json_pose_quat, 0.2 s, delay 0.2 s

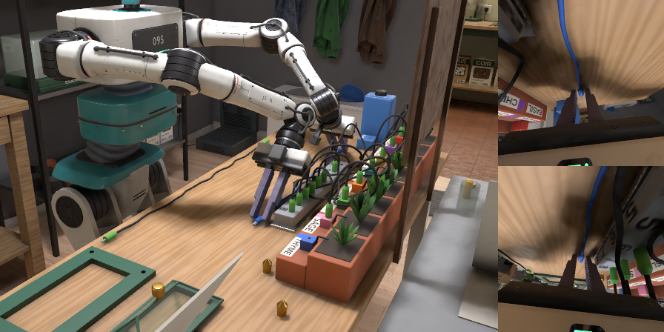R 545 -195 878, -5 -71 -71, 100 -7 1, 20. L 579 323 877, 4 70 -71, -100 5 0, 20. Base. Camera 943 -1114 1412, -39 84 -38, 90 43 2
{"right": {"position": [0.545, -0.195, 0.878], "rotation": [0.262, 0.678, 0.628, -0.279], "gripper": 0.020}, "left": {"position": [0.579, 0.323, 0.877], "rotation": [0.277, -0.636, 0.671, 0.263], "gripper": 0.020}, "base": [0.000, 0.000, 0.000]}

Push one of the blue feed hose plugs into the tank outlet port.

{"right": {"position": [0.544, -0.195, 0.878], "rotation": [0.261, 0.678, 0.627, -0.280], "gripper": 0.000}, "left": {"position": [0.579, 0.323, 0.878], "gripper": 0.000}}
